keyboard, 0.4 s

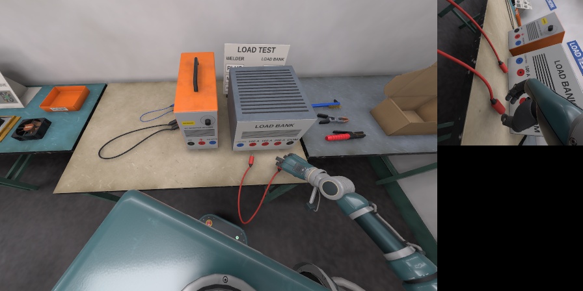R 298 622 258, 15 84 53, -87 -14 47, 30, tips 15 24 124, 24 69 125, 6 69 126, -10 40 66, -21 39 60. Base. Head 24 60. Camera 671, 0 87 50, 100 0 0

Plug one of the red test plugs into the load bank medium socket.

> a7 f7 w4 i1 j1
